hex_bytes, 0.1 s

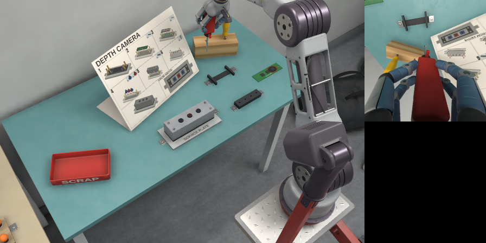R 107 906 1189, -18 95 27, -87 -2 -49, 33, tips 19 -20 145, 18 29 146, -18 25 146, -18 -25 146. Camera 1150, 0 79 62, 100 0 0

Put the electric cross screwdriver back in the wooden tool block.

71B77685381C80A85EDBE800800800800800800800800800800800800
